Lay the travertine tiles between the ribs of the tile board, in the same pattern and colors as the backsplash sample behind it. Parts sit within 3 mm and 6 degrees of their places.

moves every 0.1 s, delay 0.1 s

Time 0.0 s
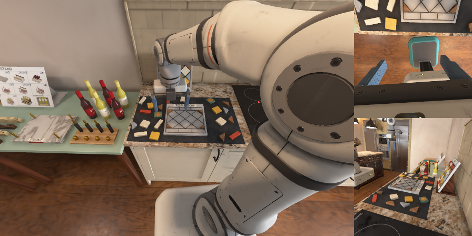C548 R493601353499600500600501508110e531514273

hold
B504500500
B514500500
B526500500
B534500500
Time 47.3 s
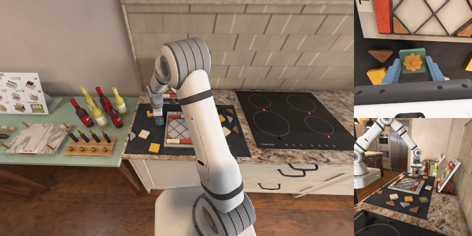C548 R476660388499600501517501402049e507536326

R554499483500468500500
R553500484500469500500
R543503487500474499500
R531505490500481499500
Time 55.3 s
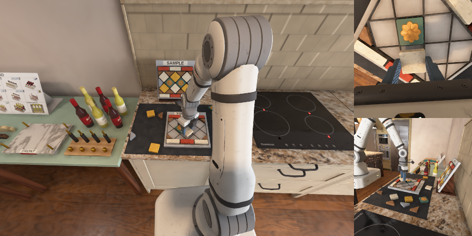C548 R513661369499600500573501568049e524526317

hold
R500504500
R500509500
R501512500
R501512499
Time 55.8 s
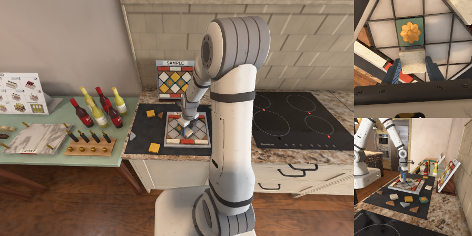C548 R513663369499600500573501568049e523527319

R500509500
R500506500500500500510
R500502500500500500506
hold
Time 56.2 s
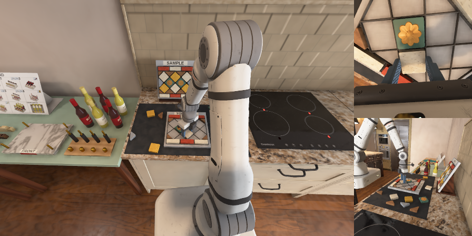C548 R513667369499600500573501568049e523529321

hold
hold
hold
R500490500
R502482501500501500503
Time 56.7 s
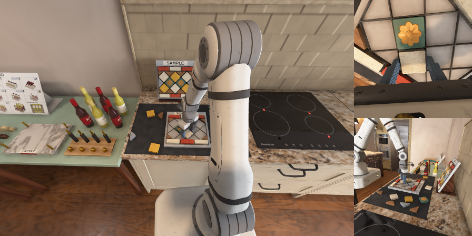C548 R513666369499600500573501568055e523528320

R510482505500502500500
R521489512500503500500
R533495520500505500500
R541499523500507500500
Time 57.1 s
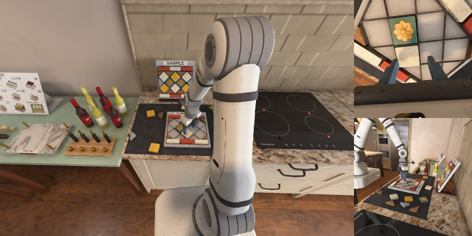C548 R519660373499600500575501566058e528527319

R544500524500507500500
R543500525500507499500
R543500525500507499500
R543500525500507499500
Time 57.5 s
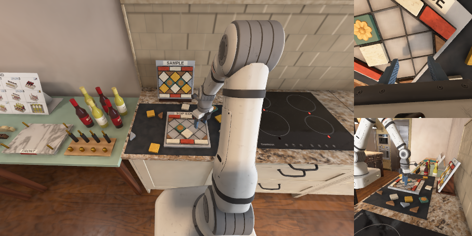C548 R537660383499600500582501558058e536530324

R544500525500507500500
R544499525500507500500
R544500525501507499500
R542501524501506499500
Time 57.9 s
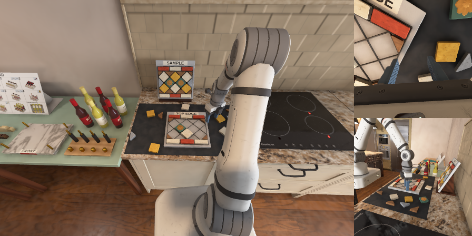C548 R555660393499600500587501549058e546535330

R534508519500505499500
R525514514500504499500
R513512508
hold
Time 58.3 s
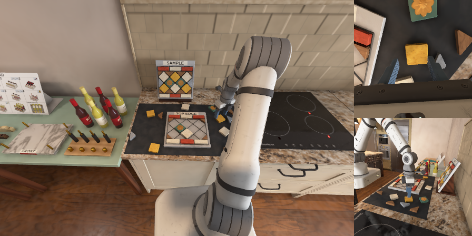C548 R569664400499600500590501543058e551541336

hold
hold
R499506500
R498511500
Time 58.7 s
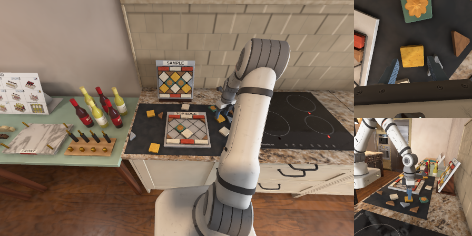C548 R569664401500600500590500543058e551542336

R498513500
R499511500
R500507500
R500504500
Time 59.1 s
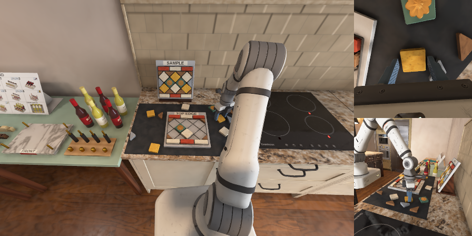C548 R568669401500600500590500543058e552544338

hold
hold
R500499500500500500460
R500499500500500500460
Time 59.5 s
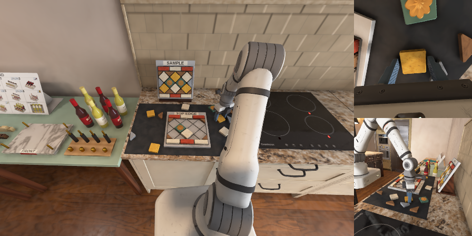C548 R568670401500600500590500543058e552544339

R501500500500500500460
R501500499500500500460
R500500499500500500490
R500500500500500500490
R500500500500500500490
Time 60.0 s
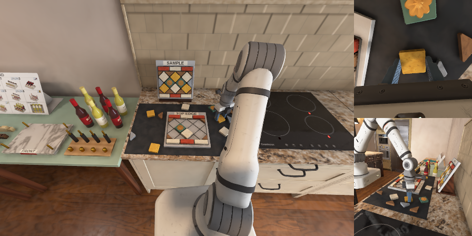C548 R568670401500600500590500543049e552544339

hold
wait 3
R500489500
R498477499500502500500
R487472497501509500500
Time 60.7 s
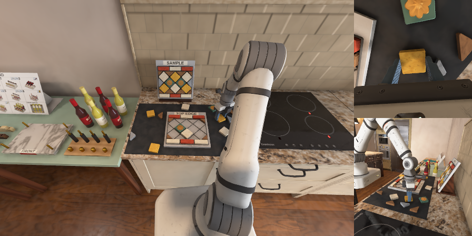C548 R568666401500600500591500542049e551542336

R474475494500517500500
R461485491500525500500
R453494489500530501500
R450499488500533501500
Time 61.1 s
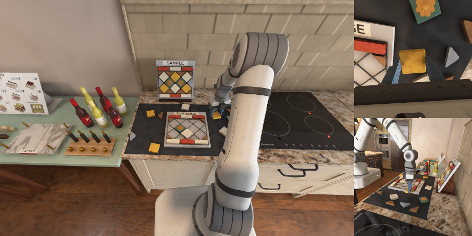C548 R554659398500600501599500510049e543536331

R449499489500534501500
R449500488500535501500
R449500488500535501500
R449500488500534501500
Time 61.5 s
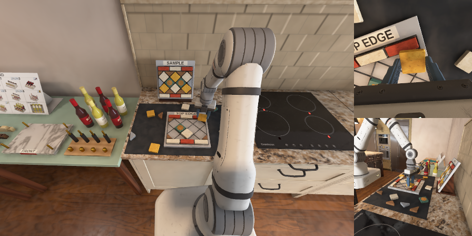C548 R532659393500600501592501462049e533533328

R450500488499533501500
R459502490499527501500
R471504493500520500500
R485504497500511500500
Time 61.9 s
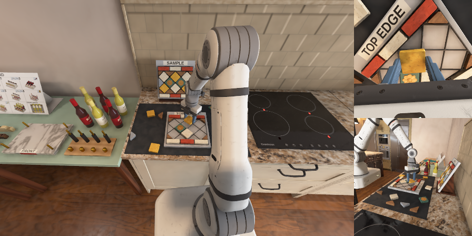C548 R515660389500600500571500429049e525532327

hold
R500499500
hold
hold
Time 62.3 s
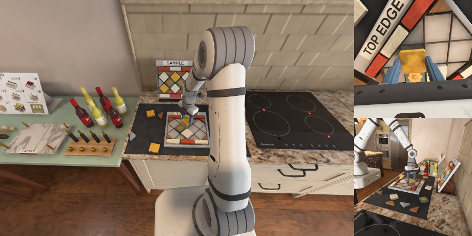C548 R514660389499600500568500427049e524533327

hold
R500505500
R500510500
R500513500
R500512500
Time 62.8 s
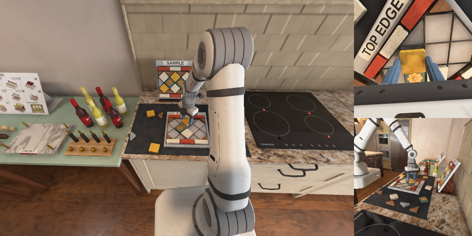C548 R514663389499600500568500427049e524534329

R500509500
R500505500500500500510
R500502499500500500506
R500501500
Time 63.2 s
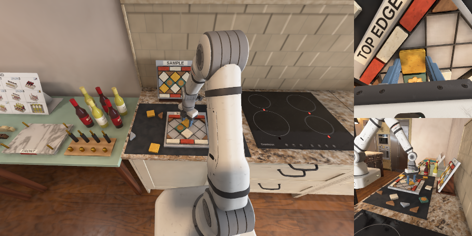C548 R514666389499600500568500427056e523536331

hold
hold
hold
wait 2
R500490499
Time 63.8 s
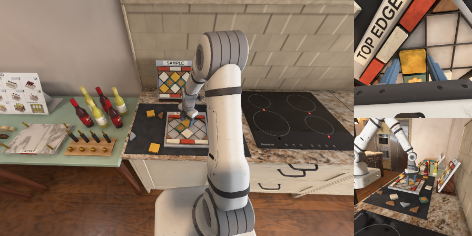C548 R514667389499600500568500427055e523536331

R502481501500501500503
R511482508500502500500
R523490517500503500500
R534496526500504500500
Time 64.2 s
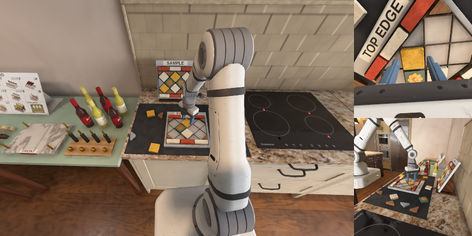C548 R517661391499600500567501426058e526534330

R541499531500505500500
R544499533500505500500
R545500534500506500500
R545500534500506500500
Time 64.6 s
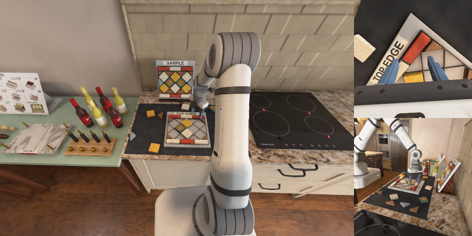C548 R534660404499600500562501421058e535539336

R545500534500505499500
R545500534501505499500
R543501533501506499500
R535508527500505500500
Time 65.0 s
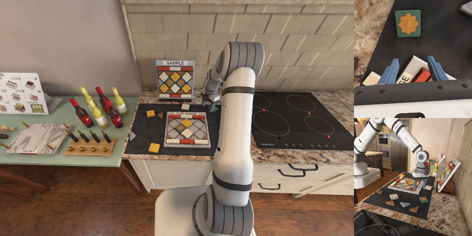C548 R553660418499600500555501417058e544548344

R526514520500503500500
R513511511
R504504503
hold
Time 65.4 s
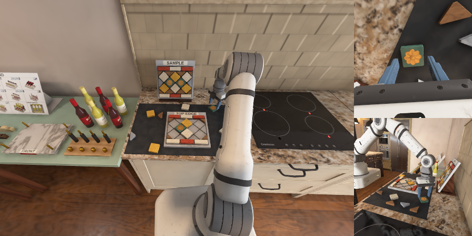C548 R562664425499600500552500414058e548555348

hold
R500505501
R499510501
R499512501
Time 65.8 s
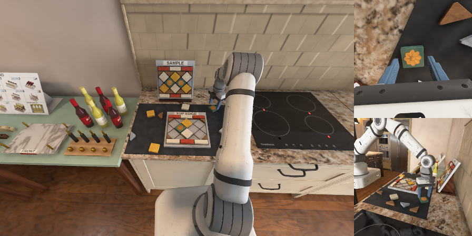C548 R562666425499600500552500414058e548556349

R500509500
R500506499
hold
R500501500
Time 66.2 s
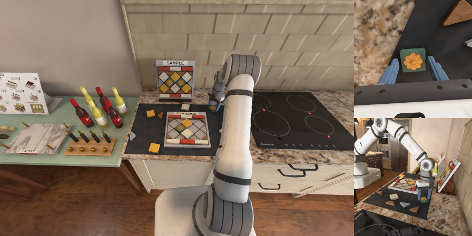C548 R562669425499600500552500414058e548557350

R500500500501501500460
R500500500500501500460
R500499500500500500460
R500500500500499500490
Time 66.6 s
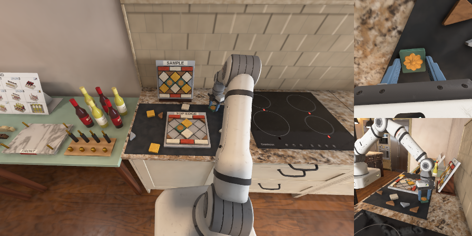C548 R562669425499600500551500414049e548557350

R500500500500500500490
R500499500500500500490
hold
hold
hold
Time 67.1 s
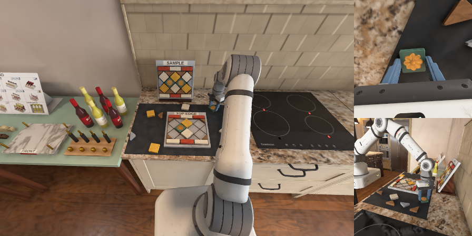C548 R562669425499600500552501414049e548557350

hold
R500488500
R498477498
R491472489500499500500
R482476477500497500500
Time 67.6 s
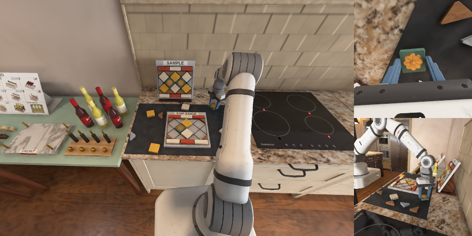C548 R560662424499600500552501415049e547552347

R473485467500496500500
R467494459500495500500
R465500456500494500500
R464500456499494500500
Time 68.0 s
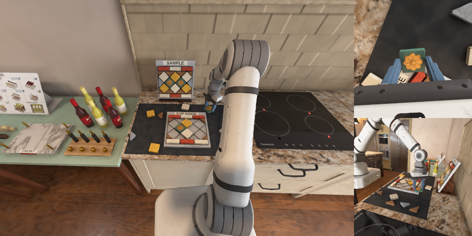C548 R547659408500600501558501418049e540540336

R464499456499494501500
R464499456500495501500
R465500456500495500500
R466500458499494500500
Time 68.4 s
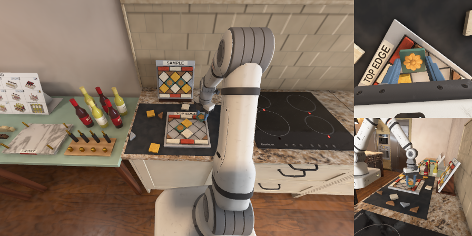C548 R532659390499600501564501423049e533531326

R472502465499495500500
R480505475500497501500
R489504487
hold
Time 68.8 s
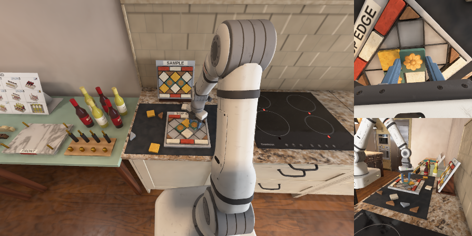C548 R523660379499600501568501427049e529528321

hold
hold
hold
R500504499
R500509499500500499500
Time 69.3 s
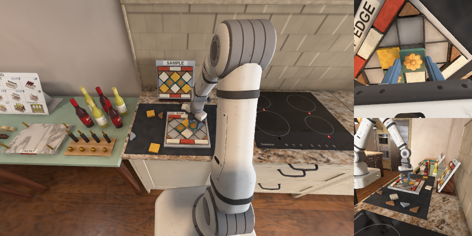C548 R523660379499600501568501427049e529528321

R500511500
R500510500
R501506500
R501504500500500500510
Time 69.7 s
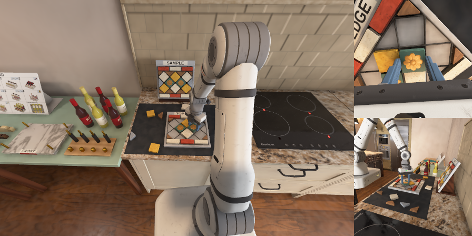C548 R523665378500600501568501427049e528530324

R500501500500500500506
hold
hold
hold
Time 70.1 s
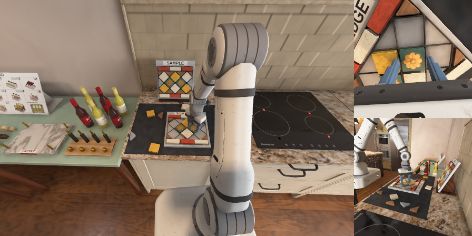C548 R523665378500600501568501427055e528530324

hold
R500490500
R502482500500500500503
R514485499
R528494498500501500500
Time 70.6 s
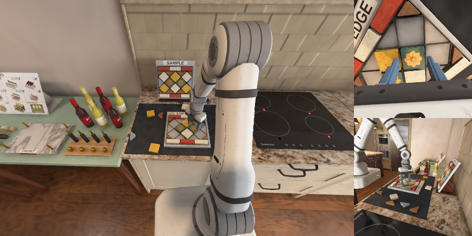C548 R524660378500600501568501427056e530528321

R542500497
R550500497500502500500
R554500496500502500500
R556500496500502500500
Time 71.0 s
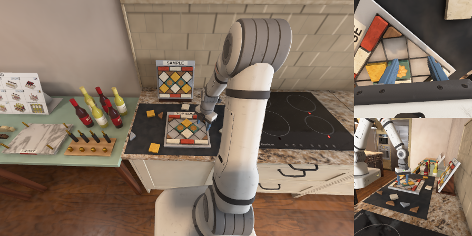C548 R542660377499600501566501425058e539528320

R556500496500502500500
R554501496499502499500
R544508497499502499500
R531515498
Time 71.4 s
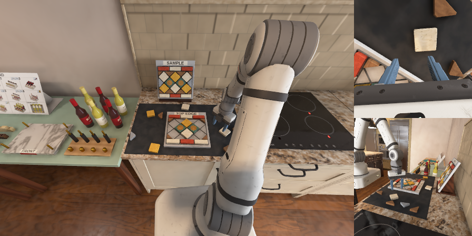C548 R564660376499600500564501423058e549529321

R516512499
R506504499
hold
hold
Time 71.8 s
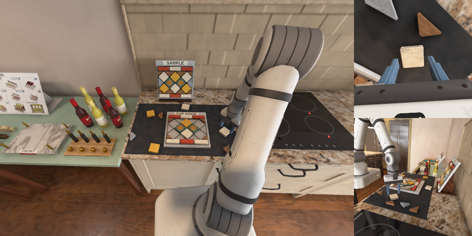C548 R571664375499600500564500423058e552531322

R499506501
R499511502
R499513501
R500511500
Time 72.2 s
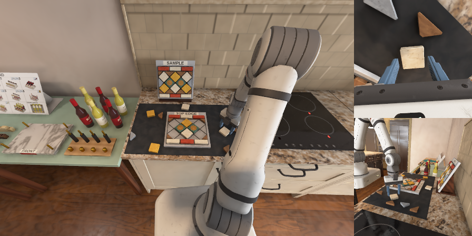C548 R570667375500600500564500423058e553533325

R500507500
R500504500
hold
hold
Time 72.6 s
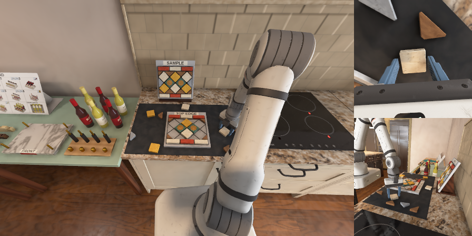C548 R570670375500600500564500423058e553534326

R500499500500500500460
R500499500500500500460
R500500500500500500460
R500500500500500500460
R500500500500500500460
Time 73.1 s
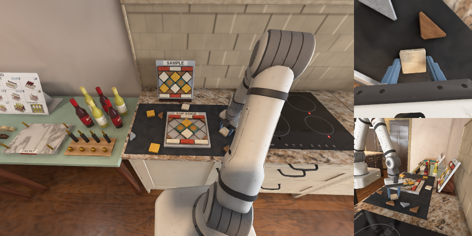C548 R570670375500600500564500423049e553534326

R500500500500500500490
R500500500500500500490
R500500500500500500490
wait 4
R500488500
R498477500
R489472503
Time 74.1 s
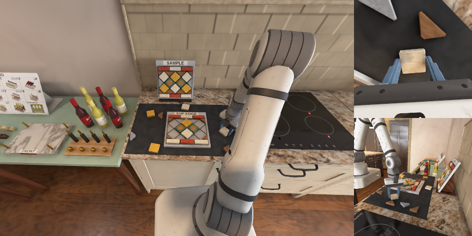C548 R570667375500600500564500423049e552532323

R479476507500499500500
R468486511500498500500
R460495513
R457499514500498500500
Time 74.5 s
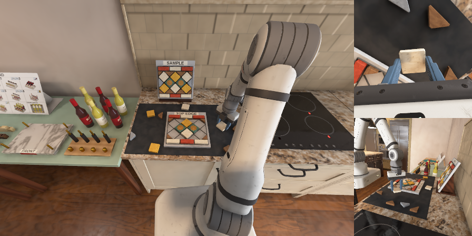C548 R560659379500600500565500424049e545529321

R456500515500498501500
R457500515501498501500
R458500514501498501500
R465503511
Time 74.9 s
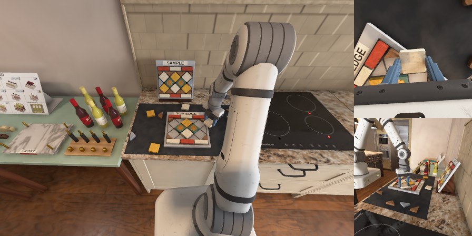C548 R542659385500600500567501426049e537530324

R475505508500499500500
R487504504
hold
R500499500500500501500
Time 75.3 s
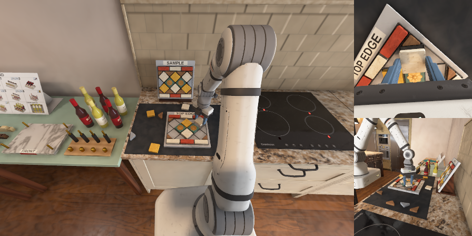C548 R533661388500600500568500427049e533532327

hold
hold
R501505500
R501509500
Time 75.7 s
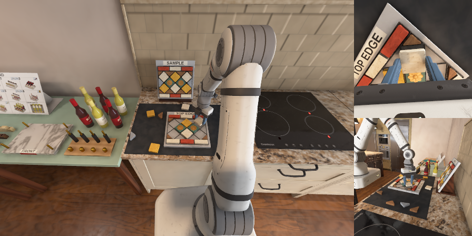C548 R533661388499600500568501427049e534532327

R500512500
R500512500
R500509499
R500505500500500500510
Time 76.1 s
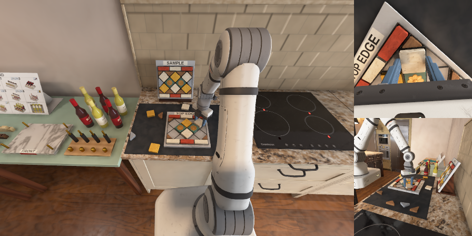C548 R533666388499600500568501427049e534534330

R500502500500500500506
hold
hold
hold
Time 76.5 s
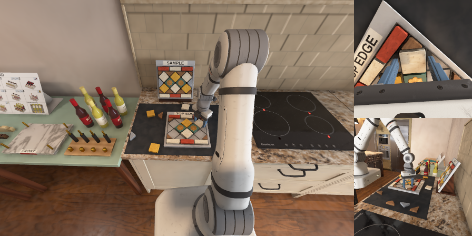C548 R533667388499600500568501427055e534535331

hold
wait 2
R500490500
R499481502500499500503
R494481511500495500500
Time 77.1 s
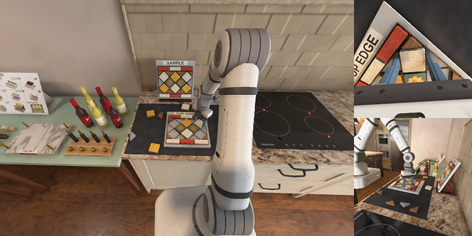C548 R533663388499600500568501427055e534533328

R489489523500490500500
R483496536500485499500
R479499543500482499500
R477500546500481500500
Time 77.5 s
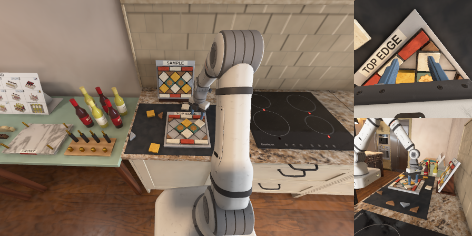C548 R527660402500600500581500442058e530537334

R477500547500481500500
R477500547501481500500
R477501545501481500500
R482508537500484500500
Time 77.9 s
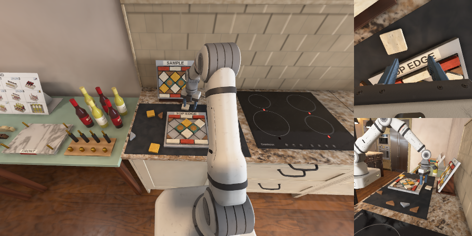C548 R517660421500600500594500466058e526549345

R487514527500489500500
R493511515501494501500
hold
hold
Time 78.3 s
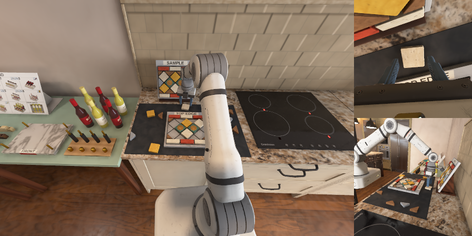C548 R514664429499600500597501477058e524556350

hold
R500507499
R500513499
R500514499
